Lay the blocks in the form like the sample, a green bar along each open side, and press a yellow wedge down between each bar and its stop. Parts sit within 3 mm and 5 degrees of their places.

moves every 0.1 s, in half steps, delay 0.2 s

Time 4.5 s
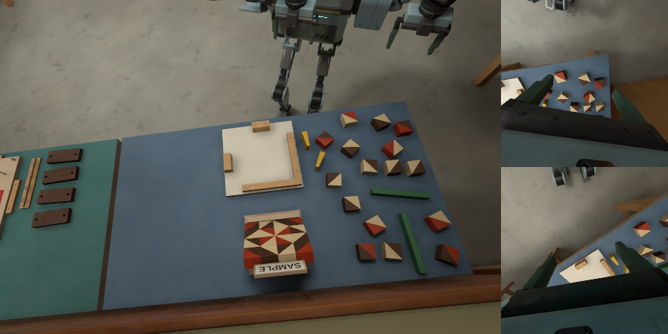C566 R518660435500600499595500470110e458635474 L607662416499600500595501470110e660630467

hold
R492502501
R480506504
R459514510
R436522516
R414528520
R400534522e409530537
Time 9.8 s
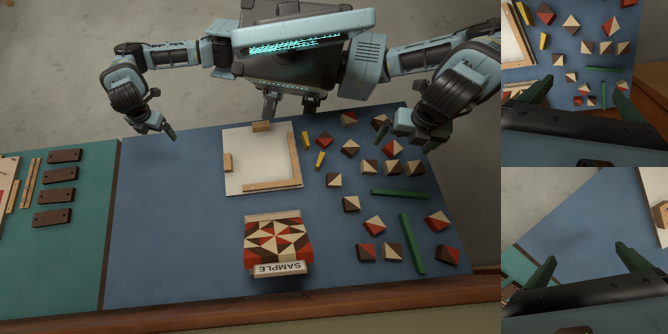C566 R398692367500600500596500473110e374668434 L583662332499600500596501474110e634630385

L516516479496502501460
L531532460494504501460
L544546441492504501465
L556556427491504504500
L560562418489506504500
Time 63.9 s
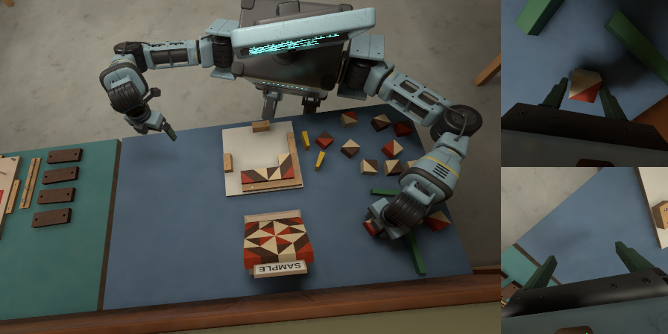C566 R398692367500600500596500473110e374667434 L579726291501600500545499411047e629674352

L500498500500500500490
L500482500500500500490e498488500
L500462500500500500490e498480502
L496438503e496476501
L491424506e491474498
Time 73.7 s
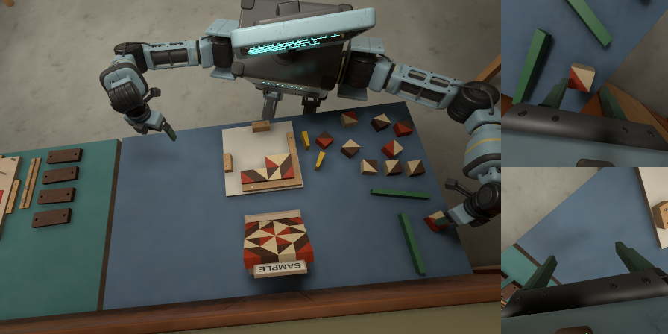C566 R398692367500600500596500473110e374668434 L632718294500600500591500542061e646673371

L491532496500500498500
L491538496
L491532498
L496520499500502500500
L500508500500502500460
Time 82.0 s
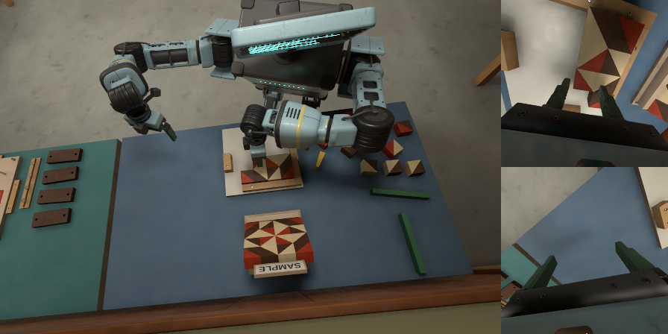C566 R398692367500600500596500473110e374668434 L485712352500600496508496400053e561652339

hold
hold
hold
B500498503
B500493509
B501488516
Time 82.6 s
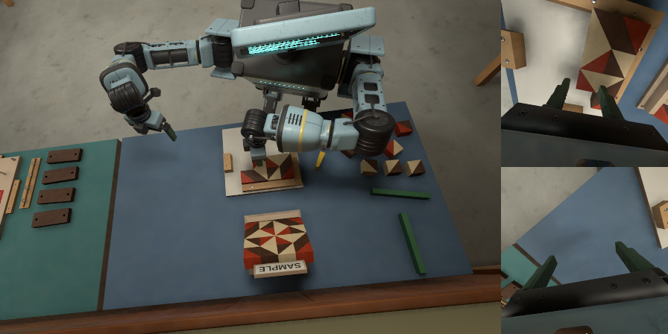C566 R398692367500600500596500473110e374668433 L485712352500600500508500400053e562653339

B501484522
B502480528
B502476533
B503472538
B503469542
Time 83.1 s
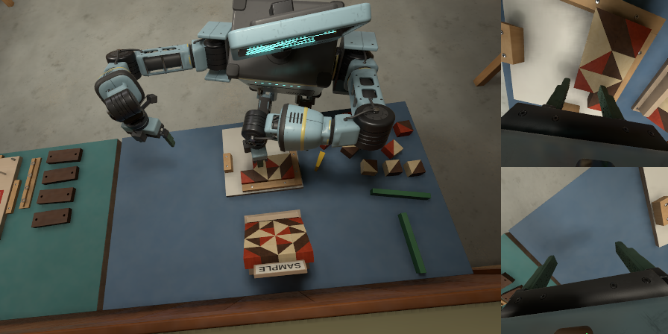C566 R397692358500600500598500482110e367668422 L485712351500600499517500401053e562653345

B503467545
B503465548
B504463550
B504463550
B504463550
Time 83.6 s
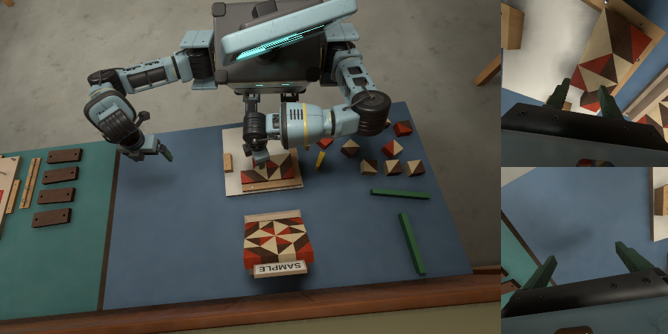C566 R397692340500600500600500499110e356668398 L484712349500600499534499406053e562653356

B504464550
B504465549
B504467546
B503469543
B503471539
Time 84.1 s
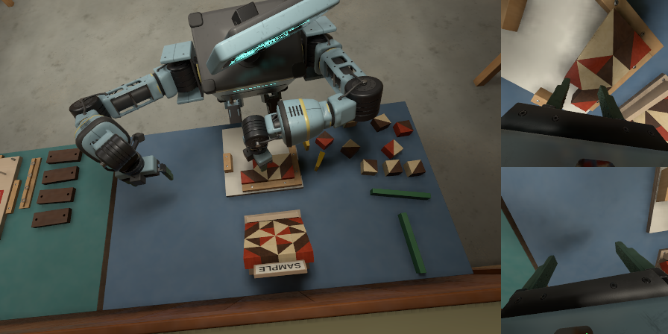C566 R400692321500600500598500518110e349668370 L484712346500600499551499414053e560653367

B502475534
B502479529
B501483524
B501487518
B501492511
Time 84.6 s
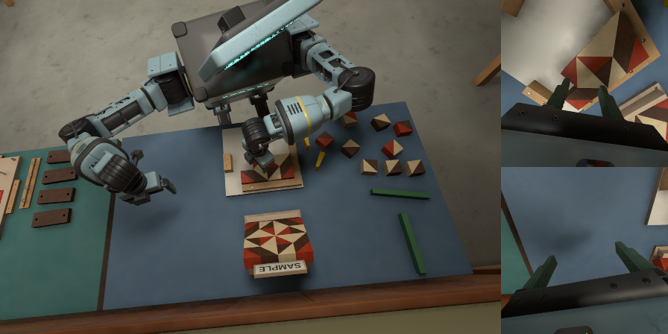C566 R404692309500600500595500530110e348668352 L485712344500600500561500421053e557653375

hold
hold
hold
L500500500
hold
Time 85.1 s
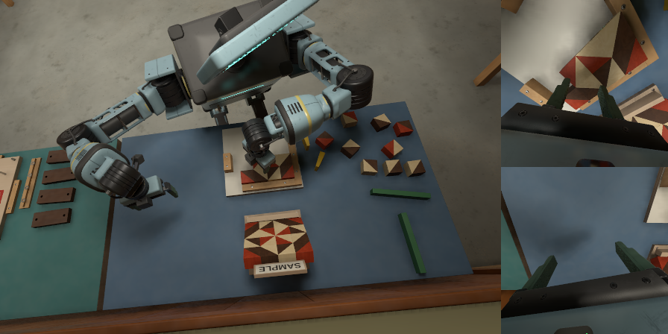C566 R405692307500600500595500532110e348668349 L485712344500600500562500422053e557653376

hold
hold
L514500499500490500508
L531500500500478500500
L559500499500462500500
L584502501500446500500
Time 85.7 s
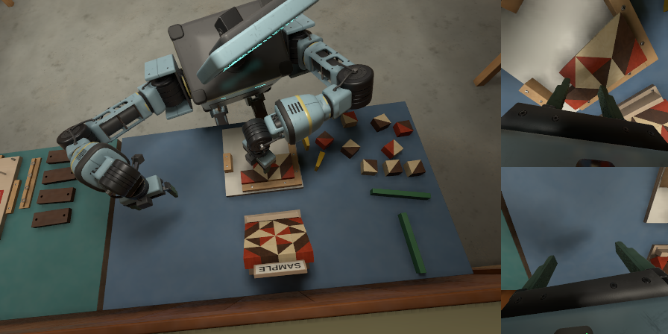C566 R405692307500600500595500532110e348668349 L487712343500600500567499425061e559653377

L606502499502436500500e572494550
L620502498502434500500e576498557
L624502500502432500500e577502565
L624502501500432500500e569506565
L624502500500434500500e563508566
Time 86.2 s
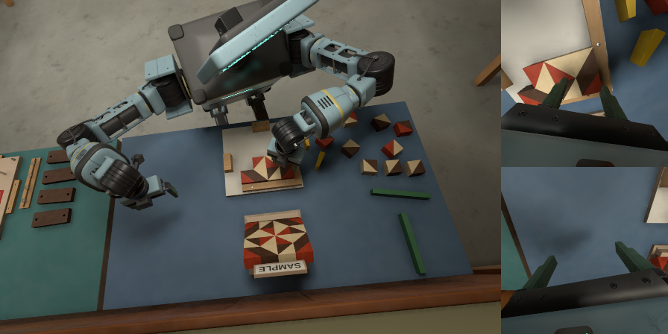C566 R405692307500600500595500532110e348668349 L514713342500600500595500470061e579653391

L624502500502434500500e554510563
L624502498502432500500e545510559
L626502497500432500500e539510556
L624502498500434500500e534510555
L624502500502434500500e526510544
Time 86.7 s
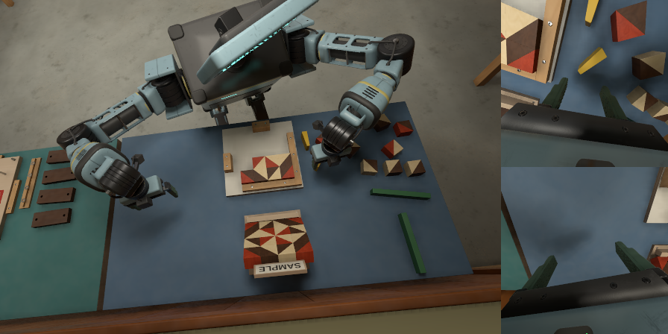C566 R405692307500600500595500532110e348668349 L551713341500600500592500540061e594656408

L626502499502434498500
L624504498500434498500
L624504498500434500500
L624502498502434500500e506506513
L626502499502432500500e503504504
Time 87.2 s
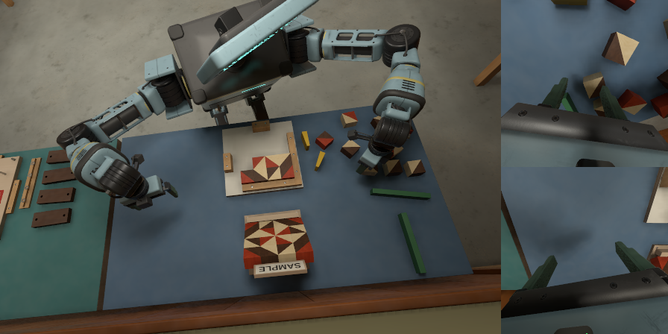C566 R405692307500600500595500532110e348668349 L582714340500600500555500583061e600660417

L624502498500434498500e500504498
L611504498500442498500
L597504498500454498500
L569510498500472498500
L540514497500488498500
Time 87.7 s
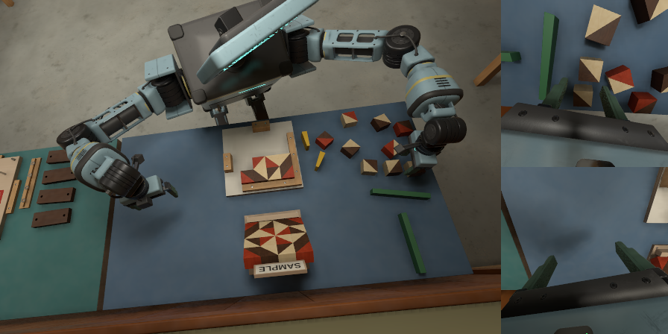C566 R405692307500600500595500532110e348668349 L614714340499600500499500600061e600662416

L518514497
L504510499
L498506500
hold
hold
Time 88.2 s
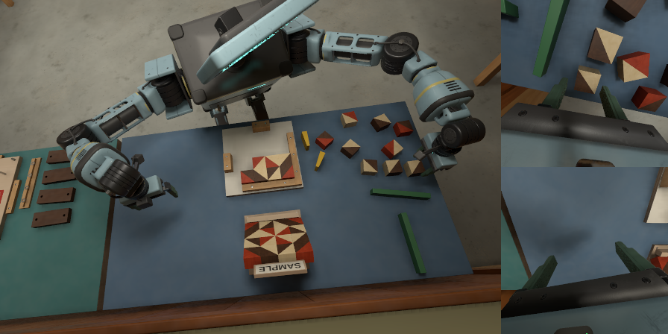C566 R405692307500600500595500532110e348668349 L622717339500600500490500599061e599664414

hold
hold
L503518504
L503534506502500500500
L505540507502500498500
L503534506
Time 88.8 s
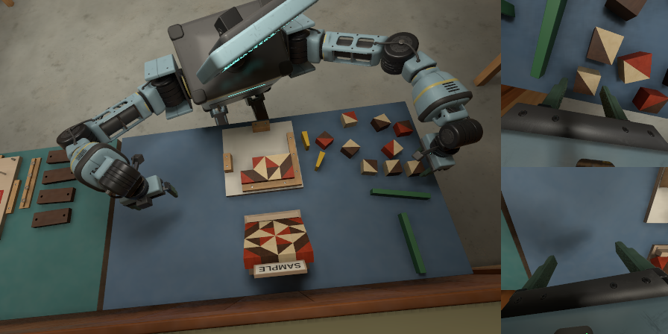C566 R405692307500600500595500532110e348668349 L623721340500600500490500599061e600665414

L501522504
L500510502500500500460
L500502500500500500460
L500500500500500500460
L500500500500500500460
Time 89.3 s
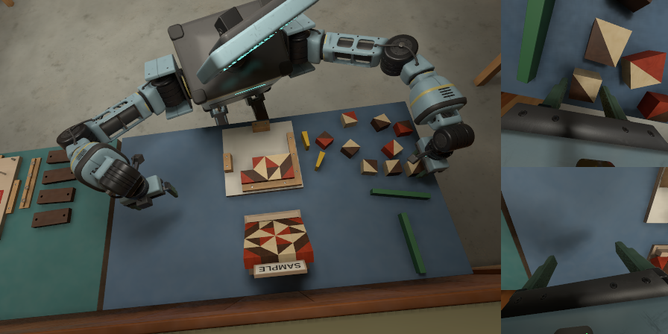C566 R405692307500600500595500532110e348668349 L623726341501600500490500600047e601668415

L500496500500500500490
L500482500500500500490
L500462500500500500490e495478497
L496438501500502500500
L490422500500506500500
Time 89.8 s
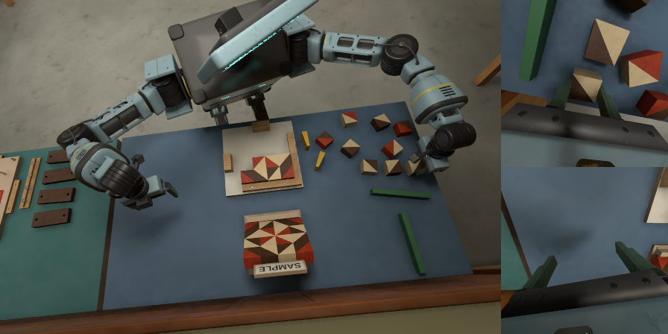C566 R405692307500600500595500532110e348668349 L623722341501600501490500600047e600665415

L468434504500516500500
L443456509500528500500
L413480516500540502500e508484535
L392494520500546502500e509488537
L378500522500548502500e507492529
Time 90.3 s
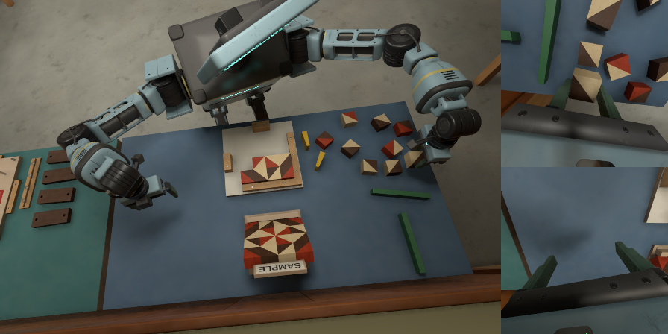C566 R405692307500600500595500532110e348668349 L611708343501600500511500599047e601659420

L374500523500550502500e503492518
L372498524500550502500
L370500524500550502500
L372500524500548502500e497508482
L372500522500548502500e493504473
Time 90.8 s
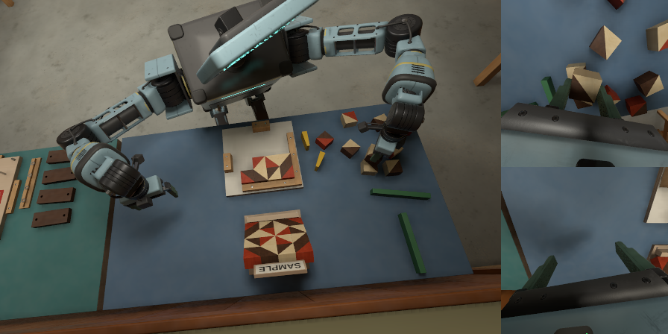C566 R405692307500600500595500532110e348668349 L578708350501600500554500584047e601657424

L372500522500550502500e485492464
L372498522500550502500e478482455
L372500524500548502500e470478449
L374500523500548502500e463476442
L374500523500550502500e455480433
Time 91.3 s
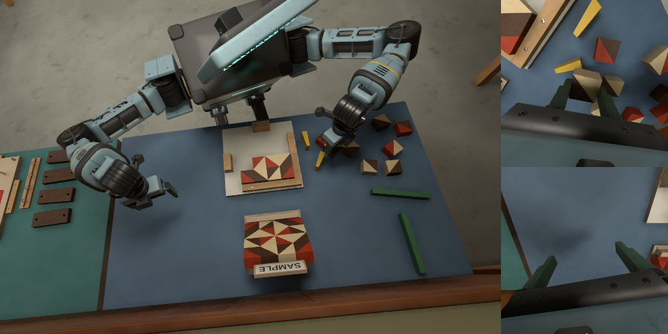C566 R405692307500600500595500532110e348668349 L543708357501600499586500551047e597654414

L376498521500548502500e446478429
L386500519500542502500e443478433
L404500518500534502500
L429502513500522502500
L459504508
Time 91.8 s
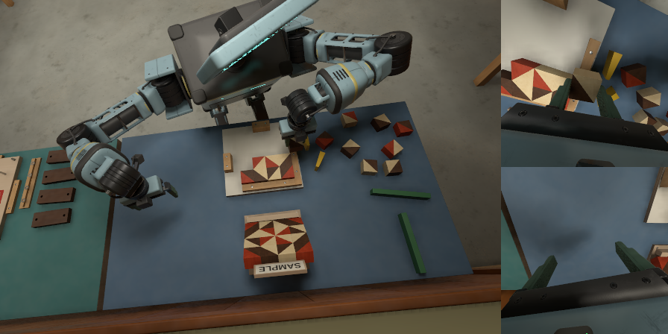C566 R405692307500600500595500532110e348668349 L512708363500600500599500512047e583648397

L480506504500502500500
hold
L500502500
hold
hold
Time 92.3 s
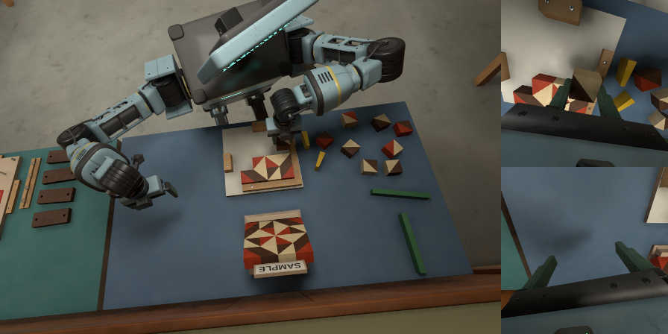C566 R405692307500600500595500532110e348668349 L506709364500600500600500508047e579648393

L500502498
hold
L500500500
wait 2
L500514498
L501532496498502498500
L502544498
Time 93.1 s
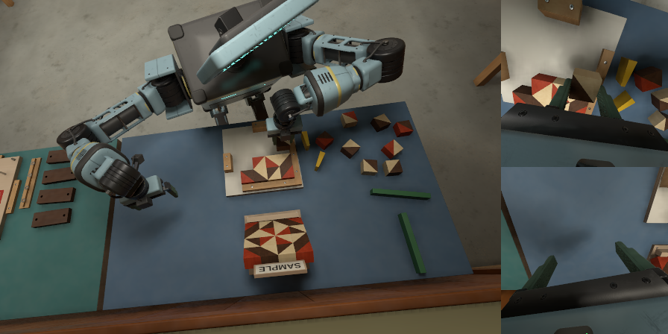C566 R405692307500600500595500532110e348668349 L506710364500600500600500508047e579649393

L500546500
L500538500
L500526500
L502514498
L505506495e500498502
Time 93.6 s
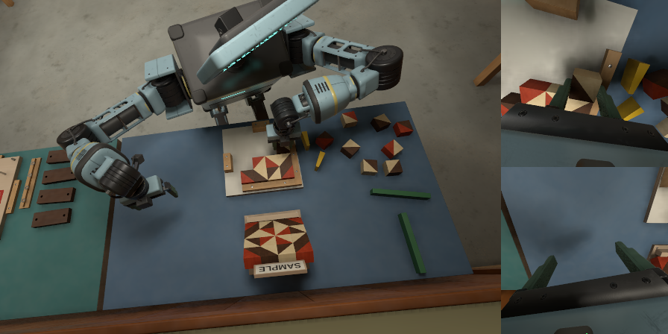C566 R405692307500600500595500532110e348668349 L507720364501600499600499507047e579654390

L507504493
L505502495500498500510
L504500497500500500506
L504500497
hold
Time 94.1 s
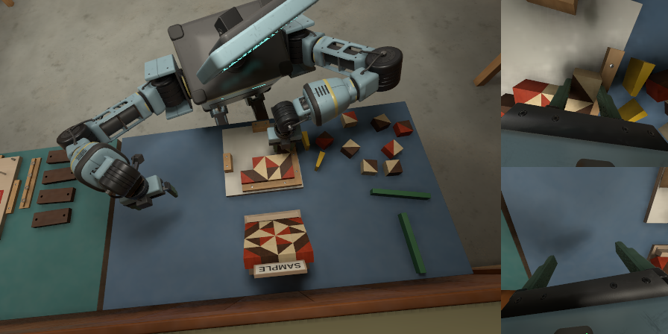C566 R405692307500600500595500532110e348668349 L507722363501600499600500508055e579654391

hold
hold
L500484500
L502470502
L509464504
L518466511500498500508
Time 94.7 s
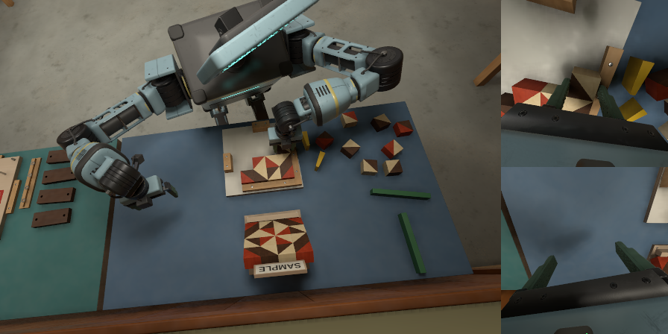C566 R405692307500600500595500532110e348668349 L508720363501600499600499507053e580653392

L541478523
L563494533500496500500e550502560
L583500544
L595500552502496500500
L599500553502494500500
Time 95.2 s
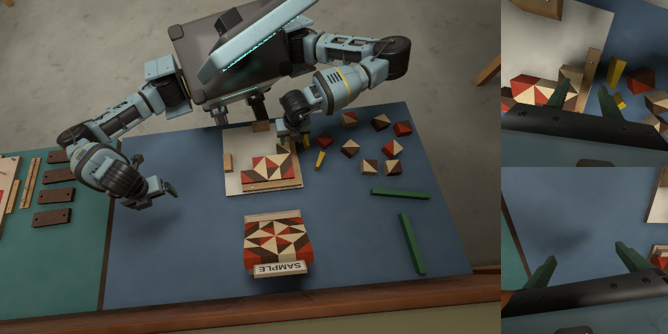C566 R405692307500600500595500532110e348668349 L519714368501600499600500510056e591653405

L599500553e558534617
L599500553500496500500e547538623
L601500553500496500500e535544626
L601502553500496500500e522554620
L599502551502496498500e515560613
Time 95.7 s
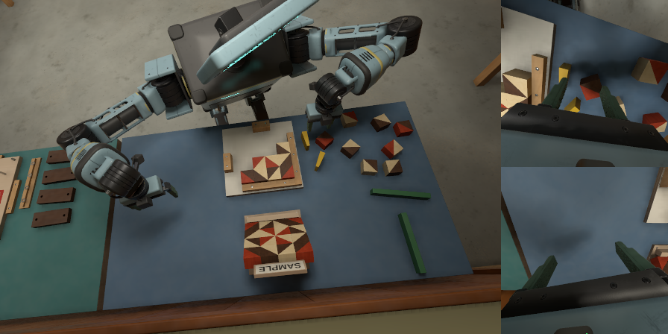C566 R405692307500600500595500532110e348668349 L547714382500600499599500514061e606663438

L590500546502496498500
L579502540500496498500
L556508528
L533514516
L517514505502500500500
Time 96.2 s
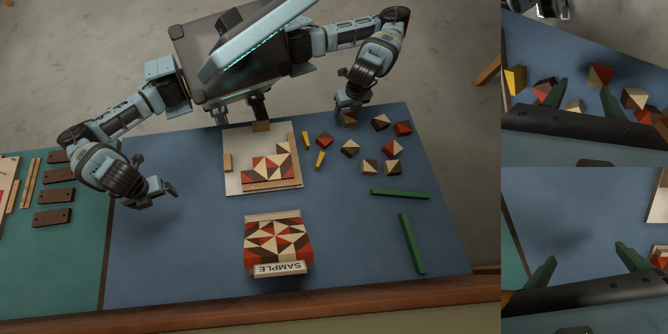C566 R405692307500600500595500532110e348668349 L571714394500600499598500517061e607677463

L506510501
L500506500
hold
hold
hold
